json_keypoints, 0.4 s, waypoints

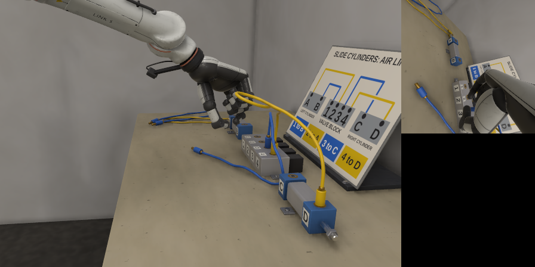R 836 230 92, 28 -33 -90, 84 54 6, 9, tips 24 45 154, 25 90 157, 9 61 104, -14 57 94, -30 55 85. Base. Camera 533 -594 332, 24 93 -28, 97 -25 0
{"arm": {"points": [803.2, 269.7, 200.3, 824.3, 221.9, 91.3, 848.6, 237.6, 93.0], "thumb": [24.5, 45.2, 154.1], "index": [24.6, 89.6, 157.0], "middle": [8.5, 61.3, 104.5], "ring": [-14.0, 57.2, 93.9], "little": [-30.0, 55.2, 84.5]}, "base": [0.0, 0.0, 0.000]}

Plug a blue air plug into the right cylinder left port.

{"arm": {"points": [799.6, 240.4, 195.4, 789.4, 238.2, 75.0, 815.4, 251.3, 76.1], "index": [24.6, 88.7, 156.8], "middle": [8.4, 61.9, 104.5], "ring": [-14.1, 57.2, 93.1], "little": [-30.0, 55.8, 83.9]}, "base": [0.0, -0.1, 0.000]}
